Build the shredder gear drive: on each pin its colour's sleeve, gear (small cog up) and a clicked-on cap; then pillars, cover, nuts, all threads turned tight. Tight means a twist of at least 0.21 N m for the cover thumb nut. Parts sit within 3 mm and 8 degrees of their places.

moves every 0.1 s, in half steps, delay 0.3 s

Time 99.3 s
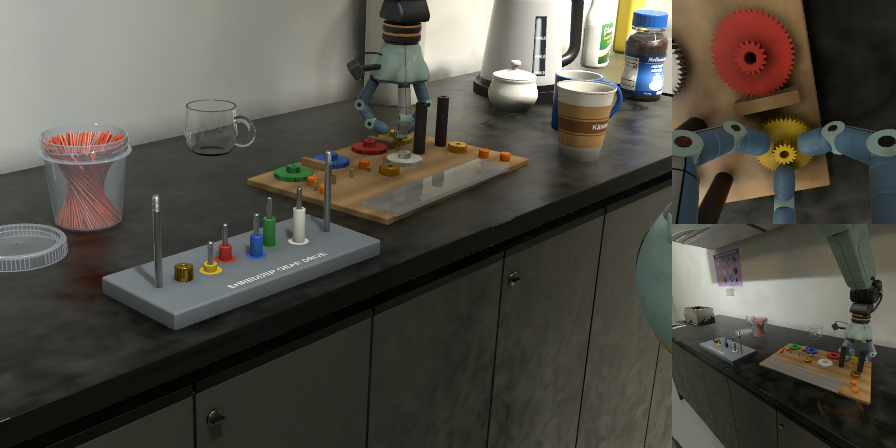C521 R527612646500600500485500599026t500479633i518510632m482511632e566500585

hold
Rt500505500i496498500m504497500
Rt500504500i496498500m504498500
Rt500504500i496498500m504498500
Rt500504500i496498500m504498500
Rt500500499i498499499m502499499
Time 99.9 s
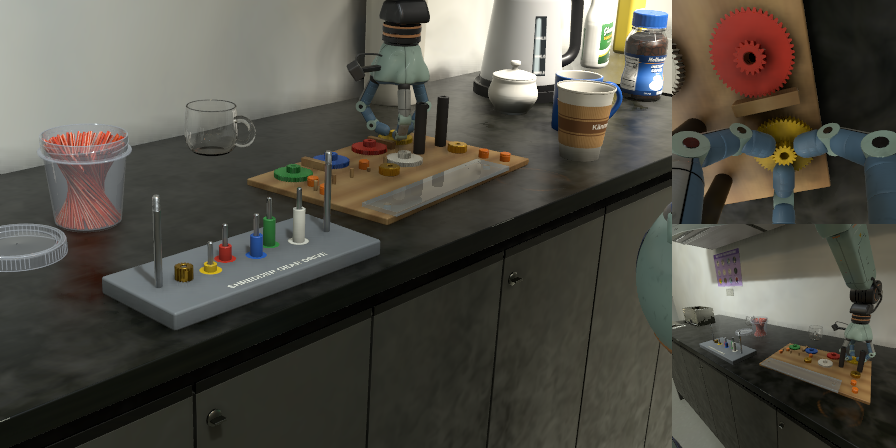C521 R527612646500600500485500599017t500484633i515508632m485508632e566500585

Rt500502497i496497496m504497496
Rt500503496i495497495m506497495
Ri495497496m505497496
Rt500503498
R500492500i496498498
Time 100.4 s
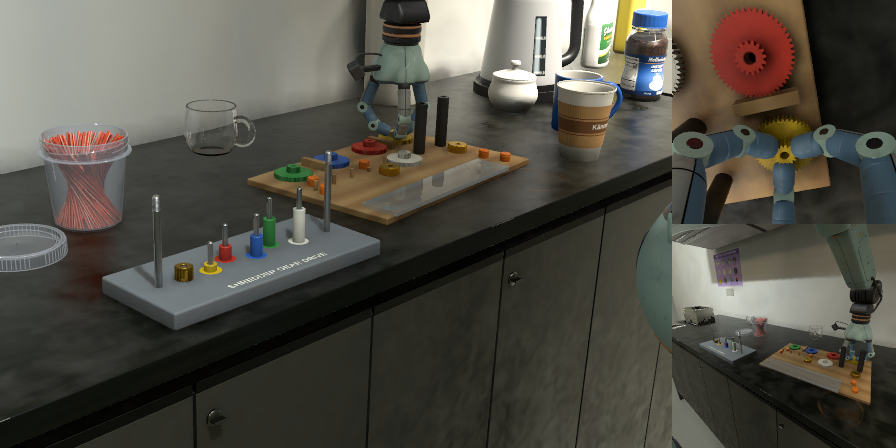C521 R527612646500600500485500599013t500486633i513507633m488507633e566500585

R499482497
R498466493
R495454484
R486448464500502500500
R476446442500504500500
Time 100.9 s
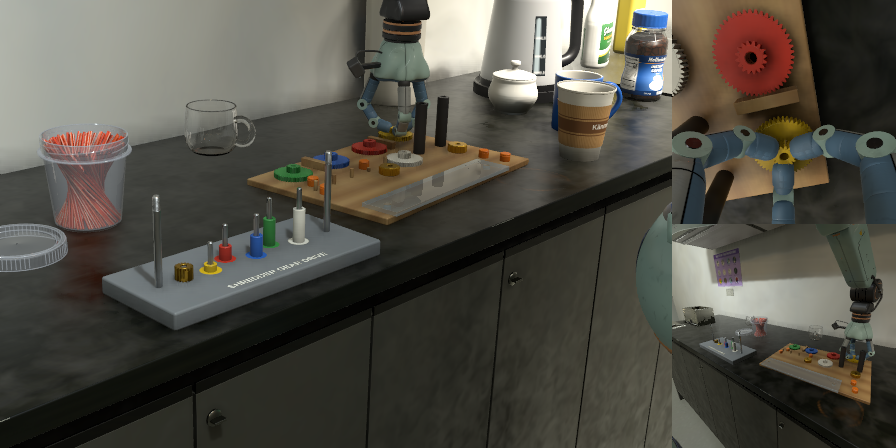C521 R527611646499600500485500599012t500486632i512507632m488506632e566499585

R470454423498504499500
R465464411498504499500
R463474406500506500500
R460480401500506500500
R460486401498506499500
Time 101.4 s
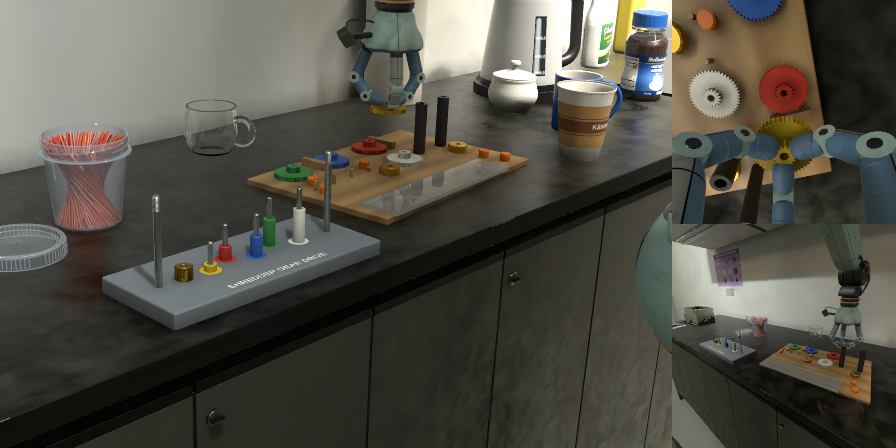C521 R522597634499600500487500599012t500486632i512507632m488506632e566485576

R460488401498506499500
R460492401498506499500
R461494399498506499500
R459496403498506499500
R459496403498506499500
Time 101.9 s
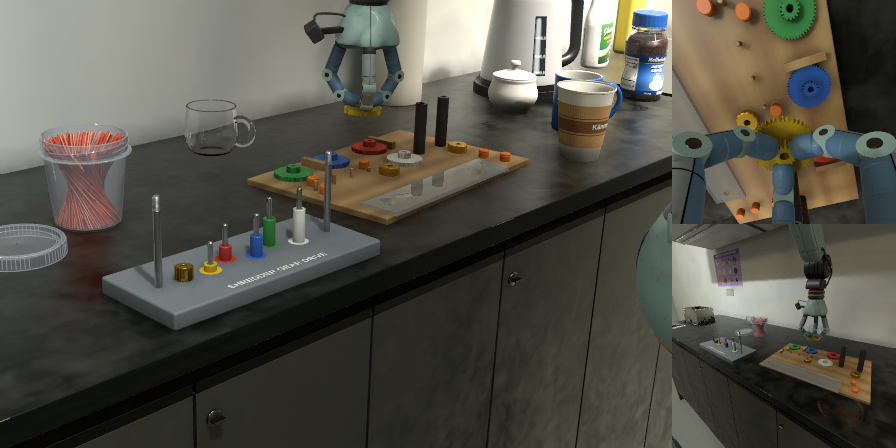C521 R512592607500600501493499600012t500486632i512507632m488506632e562474561

R461498399497508501500
R461498399499508502500t500502499i496497497m505498497
R460498401500506500500
R460498401498506499500
R460498401497508501500
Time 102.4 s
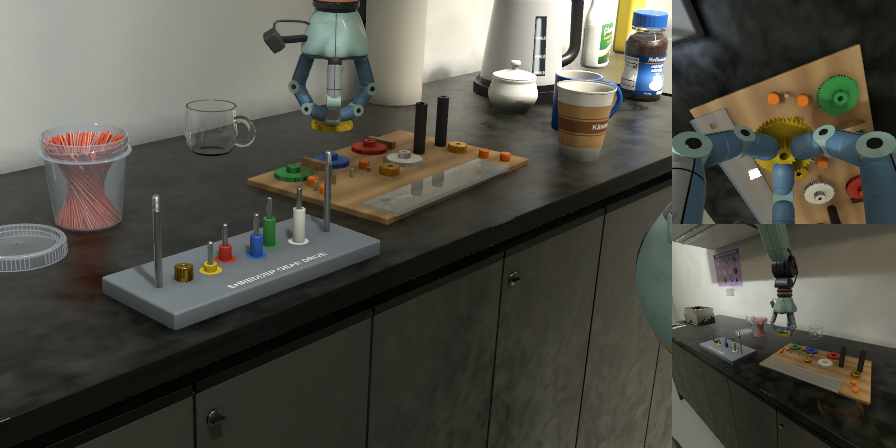C521 R501591579500600500499500600012t500486632i512507632m488506632e558469549

R460496401499506502500
R460496401500506500500
R460498401498506499500
R460502401497506501500
R459502403497506501500
